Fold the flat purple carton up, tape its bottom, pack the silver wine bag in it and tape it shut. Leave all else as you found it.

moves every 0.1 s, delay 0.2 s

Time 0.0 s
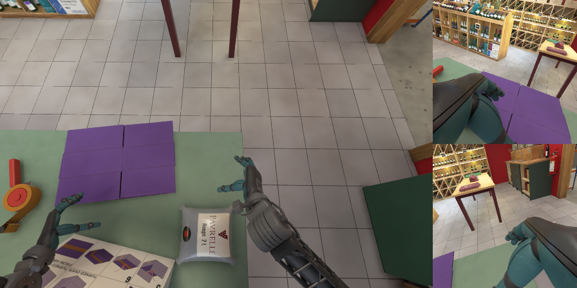C568 R508651285440574531551506586096t515488623i521606624m504606625r487607622e590638188 L395662257552572545565500424096t515512623i521394624m504394625r487393622e358546223 E500569

hold
E508499
E529497
E560494
E593491
E621489
E641487
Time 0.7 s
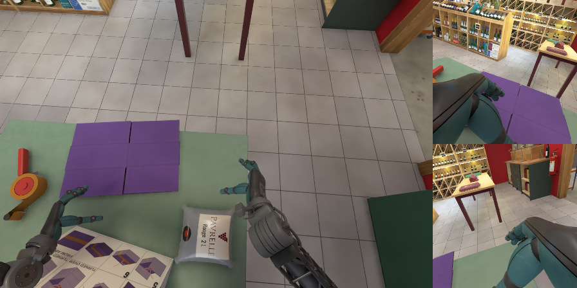C567 R515651283445574539563506577096t515488623i521606624m504606625r487607622e582638175 L399662272558572537553500415096t515512623i521394624m504394625r487393622e358546244 E509568

E650486
E648486
E635487
E612490
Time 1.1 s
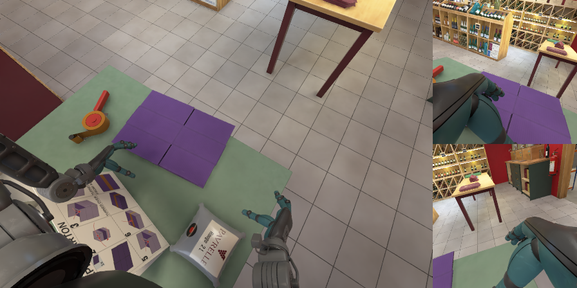C564 R535652267471574561593506536096t515488623i521606624m504606625r487607622e540639141 L429663315569572504505500400096t515512623i521394624m504394625r487393622e379546311 E538565

E581493
hold
hold
hold
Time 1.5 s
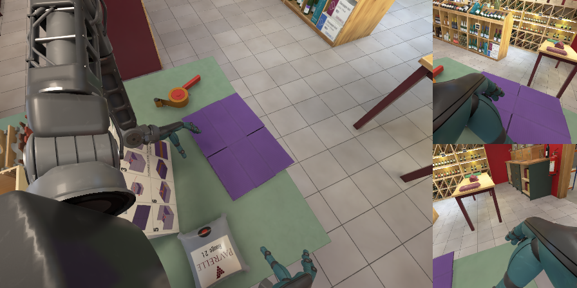C562 R546653243508574567598506482096t515488623i521606624m504606625r487607622e484640132 L480664339561572467452500412096t515512623i521394624m504394625r487393622e435547361 E569562

hold
hold
hold
hold
hold
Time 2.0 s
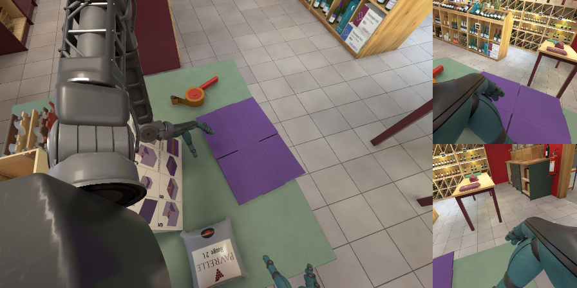C561 R546653240510574567597506478096t515488623i521606624m504606625r487607622e480640133 L485664340559572464448500414096t515512623i521394624m504394625r487393622e441547364 E572562

Le505499501
Le510501501
Le511502501
R502499499 L502500498499500500500
R506498497498500499500 L505500494497501499500
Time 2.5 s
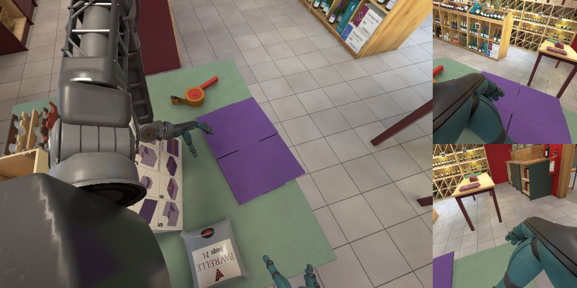C561 R546653240510574567597506478096t515488623i521606624m504606625r487607622e480640133 L485664340559572465448501414096t515512623i521394624m504394625r487393622e444547364 E572562

R513498494496500497500 L510499488493501498500
R522496490494499495500 L516499481488502497500
R529495486493499493500 L521499475485503496500
R532494485492499492500 L524498472483503495500
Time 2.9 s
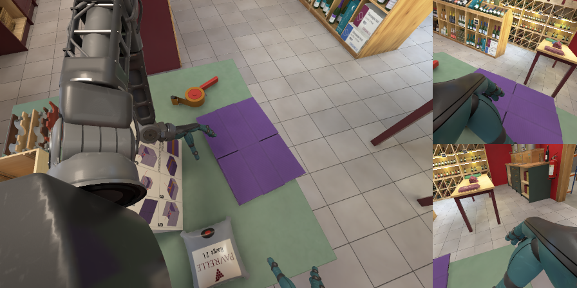C561 R550652238512576564598502478096t515488623i521606624m504606625r487607622e482640133 L488663336560568459447495415096t515512623i521394624m504394625r487393622e444548364 E572562

R533494485491499492500e525497493 L525497470482503496500
R533494485491499493500e526495493 L526495469481504496500
R534494484491499493500e524495493 L527493468482505497500
R533494484491499492500e522494493 L526491468482506497500
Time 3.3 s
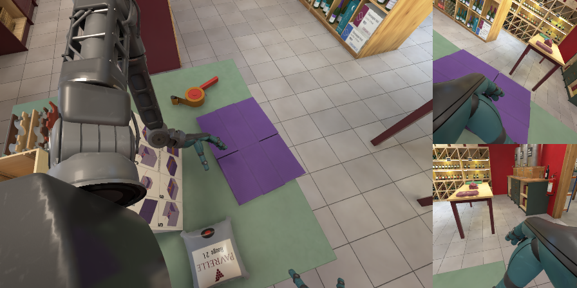C561 R566650231521582553597487481096t515488623i521606624m504606625r487607622e494639130 L500661321562548438442475423096t515512623i521394624m504394625r487393622e440554365 E572562

R534494484491499492500 L527489468482507498500
R534494484492500492500 L529487467483508499500
R534495484492500492500 L531485466484509499500
R533494485491499492500 L532482466485510500500
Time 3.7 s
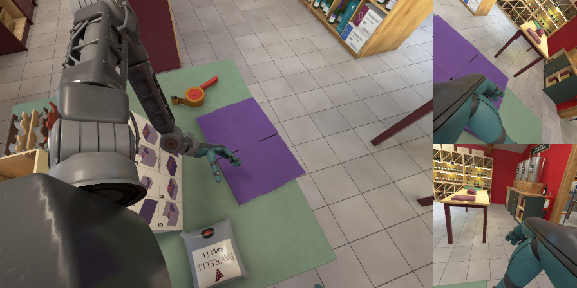C561 R580647224529585544596476484096t515488623i521606624m504606625r487607622e501637128 L510657308557530424435460436096t515512623i521394624m504394625r487393622e437558365 E572562

R533494484491499493500 L533479466486510501500
R533494484492499493500e519490493 L536477467489510502500
R533495484492499492500e518489493 L537476468492510503500e479555487
R533495484491499492500e516490495 L538474470495509504500e479570478
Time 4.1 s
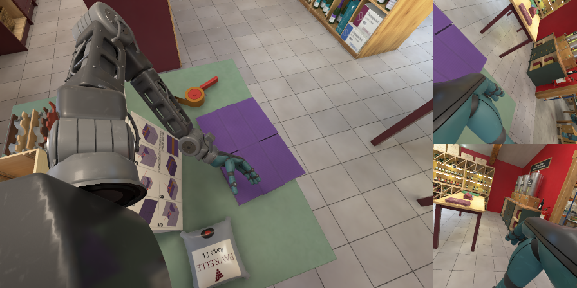C561 R594645217538587533593464490096t515488623i521606624m504606625r487607622e509633125 L524648293545512412427448456096t515512623i521394624m504394625r487393622e431570364 E572562

R532495485491499492500e515491496 L537473474498507504500
R532495485492499492500e514491496 L538470476501506504500
R534494485492500492500 L539468477503504503500
R534494484492500492500 L539466479505501503500
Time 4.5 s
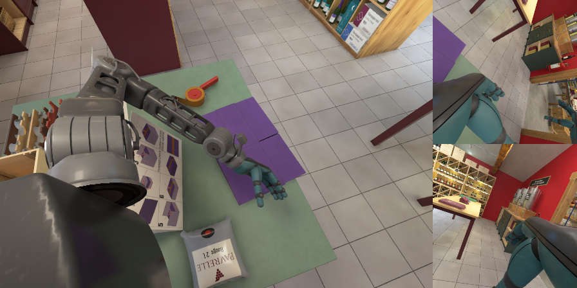C561 R609643210547585523588452497096t515488623i521606624m504606625r487607622e516629123 L540637280533509406426441468096t515512623i521394624m504394625r487393622e424597356 E572562

R533495484491499493500 L537464481507499502500
R531495485492499493500 L535462483508497501500
R528496487493499493500 L534460485508495500500
R521497490495500495500 L531457486508492499500
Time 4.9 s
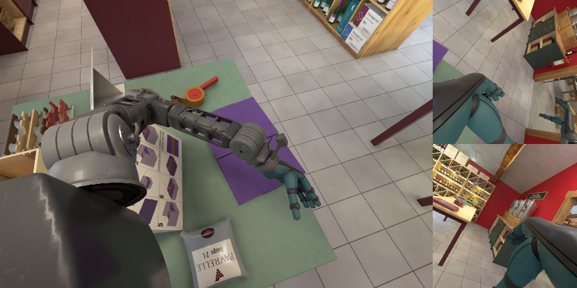C561 R625640202557581511581442505096t515488623i521606624m504606625r487607622e523625122 L558620270532519407428441463096t515512623i521394624m504394625r487393622e446620346 E572562

R513498494497500497500 L528455487507491497500
R505499497 L524453488507490495500
L521452490506489494500
R500500500500500500500 L518451492505488492500e548491486
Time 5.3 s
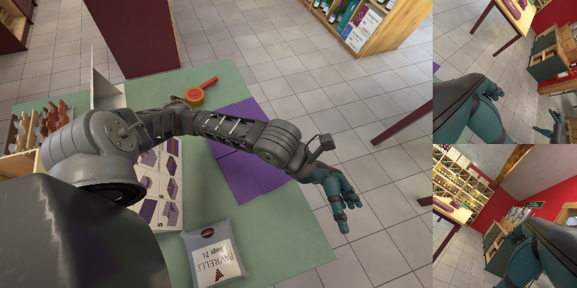C561 R632640199561579507578438509096t515488623i521606624m504606625r487607622e525624122 L571601265545527415432449448096t515512623i521394624m504394625r487393622e471624339 E572562

L516453496505487490500e542488487
L513455499505487489500e536487488
L510460500504488490500
L507470500502491493500
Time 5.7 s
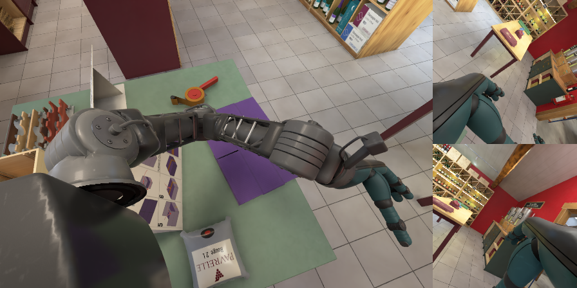C561 R632639199561579507578438509096t515488623i521606624m504606625r487607622e525624122 L579580263563526427437463432096t515512623i521394624m504394625r487393622e490620333 E572562

L505482500501495495500
L502492500
hold
hold
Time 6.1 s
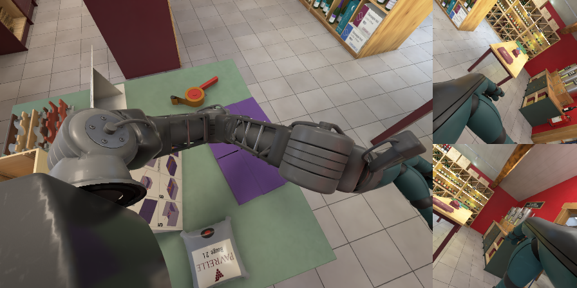C561 R632640199561579507578438509096t515488623i521606624m504606625r487607622e525624122 L581571264571522434441469426096t515512623i521394624m504394625r487393622e496617330 E572562

hold
E492499
E472499
E444497
E414496
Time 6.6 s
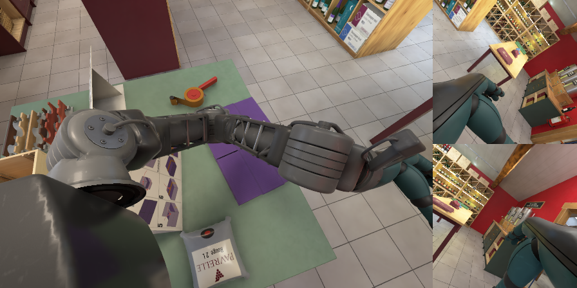C561 R633640203561579509578438512096t515488623i521606624m504606625r487607622e529624123 L580571266574522436443469424096t515512623i521394624m504394625r487393622e493617330 E570562

E386495
E363495
E346494
E337493
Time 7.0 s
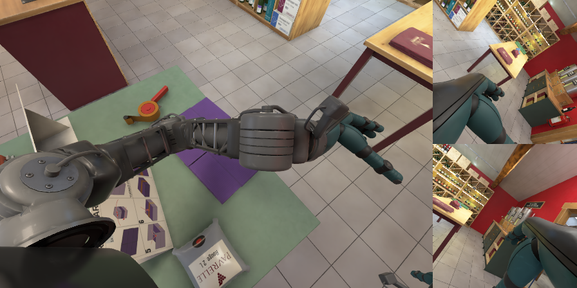C560 R636640252554579530569438538096t515488623i521606624m504606625r487607622e566624140 L564571293591522466473469409096t515512623i521394624m504394625r487393622e460617322 E550561

E335493
E341493
E355494
E376495
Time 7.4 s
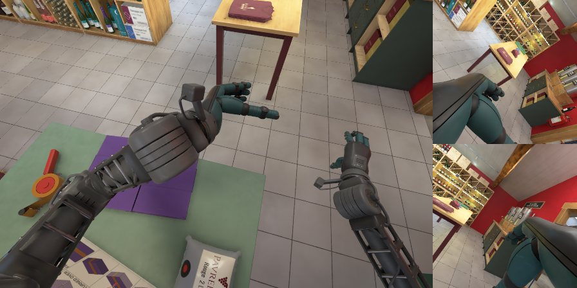C559 R584640343517579559522438576096t515488623i521606624m504606625r487607622e613625215 L504572322589522540545469416096t515512623i521394624m504394625r487393622e410618269 E505559

E404496
E435498
hold
hold
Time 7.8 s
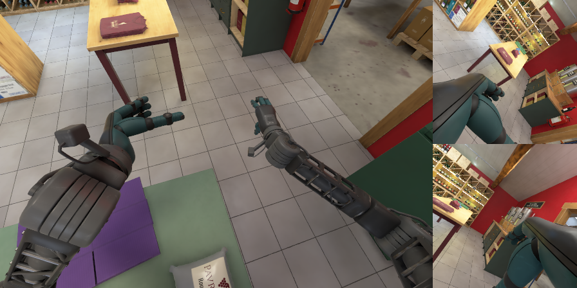C557 R530641369490579561488438578096t515488623i521606624m504606625r487607622e610625265 L467572316564522574576469443096t515512623i521394624m504394625r487393622e404618229 E480558

hold
hold
hold
hold
hold
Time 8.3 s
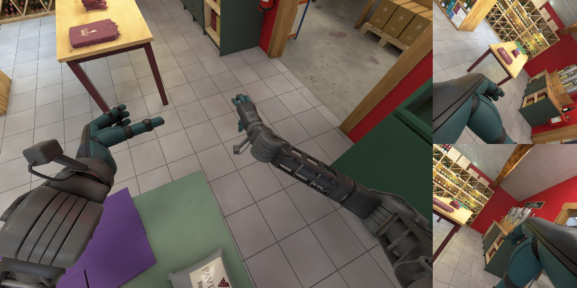C557 R518641371485579560482438577096t515488623i521606624m504606625r487607622e607625274 L460572313557522579581469450096t515512623i521394624m504394625r487393622e404618221 E475558

B500500501
B501500504
B502500510
B503500516
B505500522
B506500527
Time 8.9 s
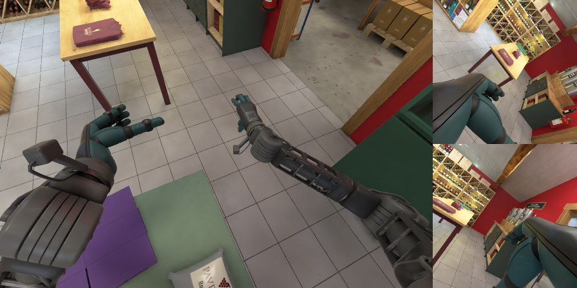C557 R518641371485579560482438577096t515488623i521606624m504606625r487607622e608625274 L460572313557522579581469450096t515512623i521394624m504394625r487393622e405618221 E475558

B507499532
B508499537
B510499543
B512499548
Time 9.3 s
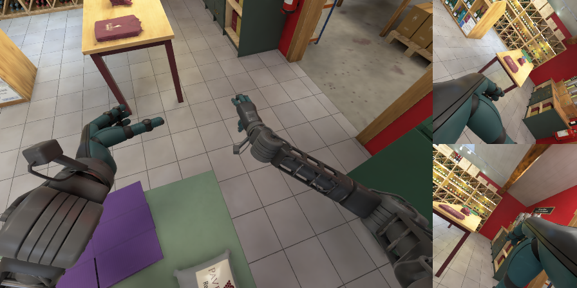C557 R518641371485579560482438577096t515488623i521606624m504606625r487607622e608625273 L460572313557522579581469450096t515512623i521394624m504394625r487393622e405618222 E475558

B514498552
B515497556
B516496561
B518494565
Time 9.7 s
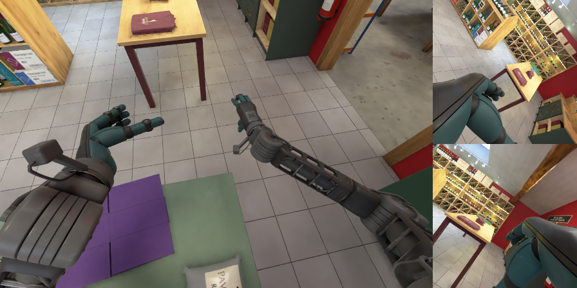C557 R518641371485579560482438577096t515488623i521606624m504606625r487607622e609625272 L460572313557522579581469450096t515512623i521394624m504394625r487393622e405618222 E475558

B519493568
B521492571
B522490575
L500500500500499500500 B523488578
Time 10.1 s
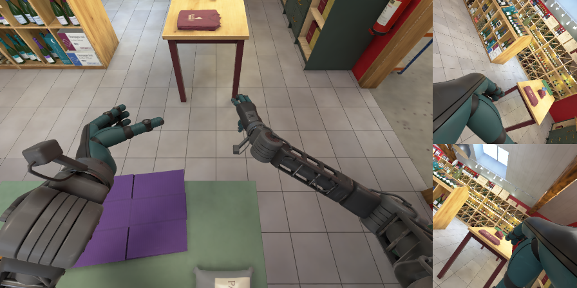C557 R518641371486579560482438576096t515488623i521606624m504606625r487607622e609625271 L460572313557522579581469450096t515512623i521394624m504394625r487393622e405618222 E475558

B523486580
B523483582
B523481584
B524480585
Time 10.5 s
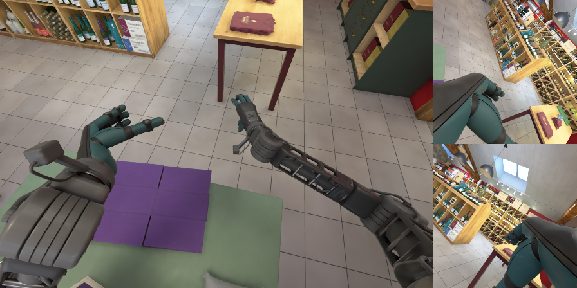C557 R518641371486579560482438577096t515488623i521606624m504606625r487607622e609625270 L460572313557522579581469450096t515512623i521394624m504394625r487393622e405618223 E475558

B523478586
B520475586
B519474587
B518474587
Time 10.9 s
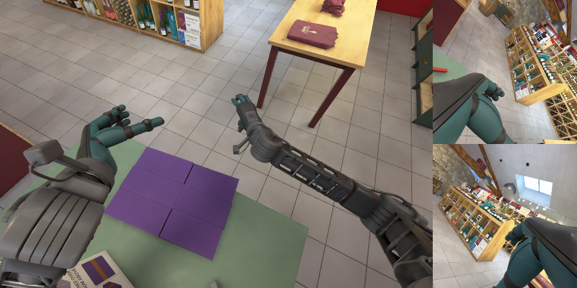C557 R518641371486579560482438577096t515488623i521606624m504606625r487607622e607625274 L460572313557522579581469450096t515512623i521394624m504394625r487393622e405618221 E475558

B516473586
R500500499 B513472585
B511472584
B509472582
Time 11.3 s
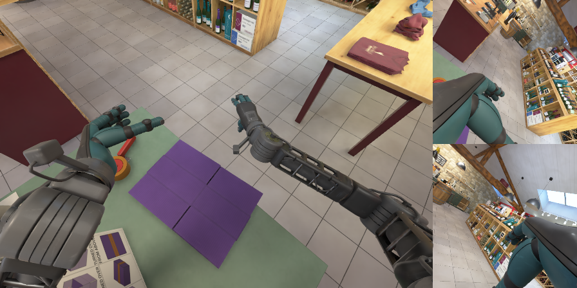C557 R518641371486579560482438577096t515488623i521606624m504606625r487607622e609625270 L460572313557522579581469450096t515512623i521394624m504394625r487393622e404618223 E475558

B507473580
B505475578
B504476576
B502477573
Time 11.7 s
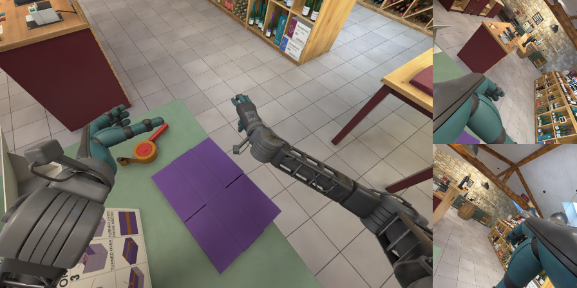C557 R518641371486579560482438577096t515488623i521606624m504606625r487607622e608625271 L460572313557522579581469450096t515512623i521394624m504394625r487393622e404618223 E475558

B500479569
B499481565
B499482562
B498484558
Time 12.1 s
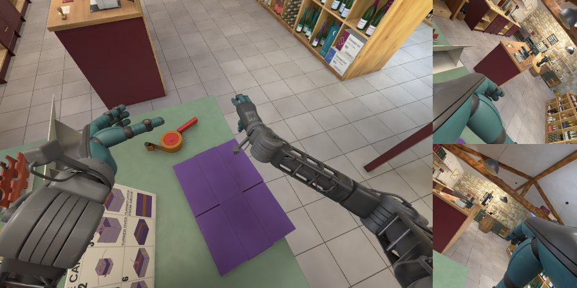C557 R518641371486579560482438577096t515488623i521606624m504606625r487607622e607625274 L460572313557522579581469450096t515512623i521394624m504394625r487393622e404618221 E475558

B497486553
B497488548
B498490544
B498492539
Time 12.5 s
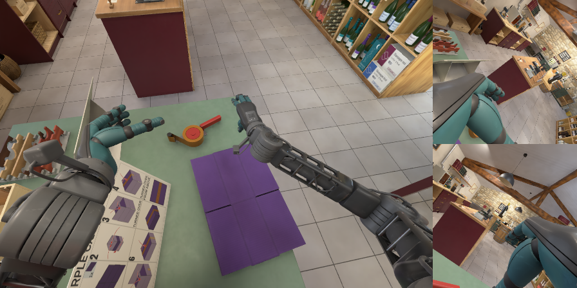C557 R518641371486579560482438577096t515488623i521606624m504606625r487607622e607625274 L460572313557522579581469450096t515512623i521394624m504394625r487393622e405618221 E475558

B497493533
B497494528
B498495523
B499497517
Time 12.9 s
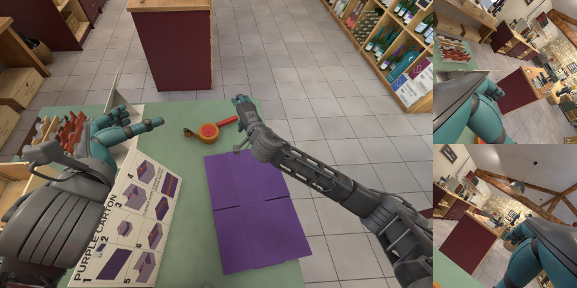C557 R518641371486579560482438577096t515488623i521606624m504606625r487607622e607625274 L460572313557522579581469450096t515512623i521394624m504394625r487393622e405618221 E475558

B499498511
B500499506
hold
hold
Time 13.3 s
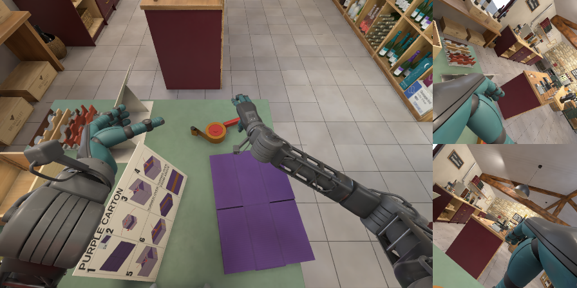C557 R518641371485579560482438577096t515488623i521606624m504606625r487607622e607625274 L460572313557522579581469450096t515512623i521394624m504394625r487393622e405618221 E475558

hold
hold
hold
B499499501
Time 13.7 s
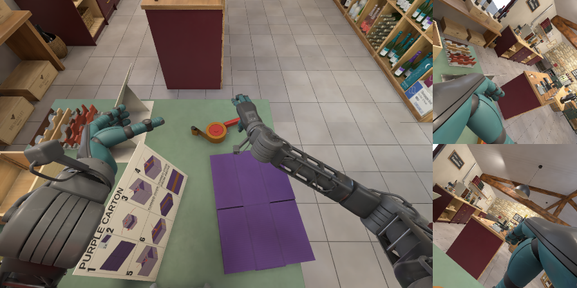C557 R518641371485579560482438577096t515488623i521606624m504606625r487607622e607625274 L460572313557522579581469450096t515512623i521394624m504394625r487393622e405618221 E475558

B495490504
B489476508
B484465512
B482464513
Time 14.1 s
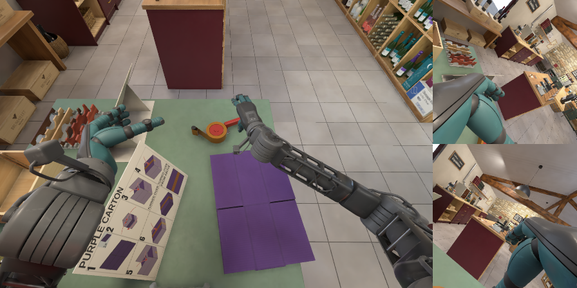C557 R518641371485579560482438577096t515488623i521606624m504606625r487607622e607625274 L460572313557522579581470450096t515512623i521394624m504394625r487393622e404618221 E475558

B486472510
B494487505
hold
hold
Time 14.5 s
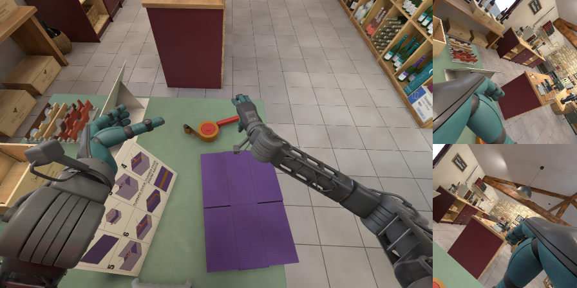C557 R519641371486579560481438577096t515488623i521606624m504606625r487607622e607625274 L460572313557522579581469451096t515512623i521394624m504394625r487393622e404618221 E475558

hold
hold
hold
hold
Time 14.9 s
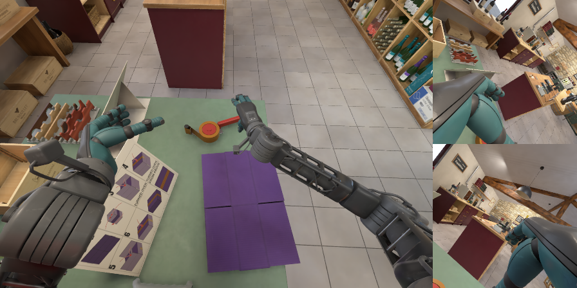C557 R518641371485579560482438577096t515488623i521606624m504606625r487607622e607625274 L460572313557522579581469450096t515512623i521394624m504394625r487393622e404618221 E475558

hold
R500504500e500504500 L500504500e500504500
R500511500e500511500 L500511500e500511500
R500519500e500518500 L500519500e500518500
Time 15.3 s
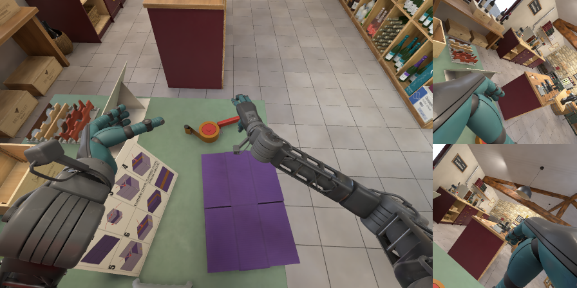C557 R518641371485579560482438576096t515488623i521606624m504606625r487607622e607625274 L460572313557522579581469450096t515512623i521394624m504394625r487393622e405618221 E475558

R500524500e500522499 L500524500e500523498
R500527500e499524498 L500527500e500525496
R500524500e499523499 L500524500e500523498
R500522500e500522499 L500522500e500521500
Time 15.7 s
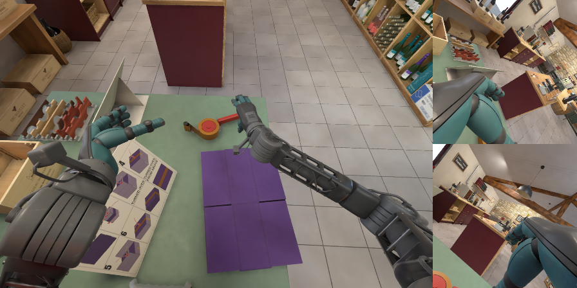C557 R518642371485579560482438577096t515488623i521606624m504606625r487607622e607624274 L460573313557522579581469450096t515512623i521394624m504394625r487393622e405617220 E475558

R500520500e500521500 L500520500e500520501
R500520500e500520500 L500520500e500521501
R500521500e500520500 L500520500e500521500
R500520500e500520500 L500520500e500520500
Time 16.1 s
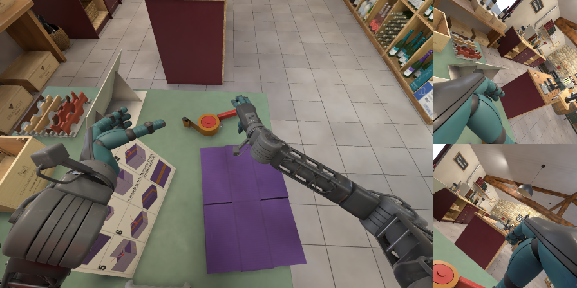C557 R518642371485579560482438577096t515488623i521606624m504606625r487607622e607625274 L460574313557522579581469450096t515512623i521394624m504394625r487393622e405618220 E475558

R500518500e501519501 L500518500e500519501
R500513500e501518502 L500513500e500516505
R500506500e501510502 L500506500e500509504
hold
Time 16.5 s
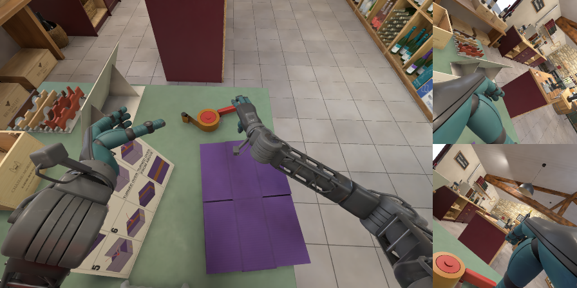C557 R518641371485579560482438576096t515488623i521606624m504606625r487607622e607625274 L460572313557522579581469450096t515512623i521394624m504394625r487393622e405618221 E475558

hold
hold
L500501500
R500501501t500504501i500496501m500495500r500495500
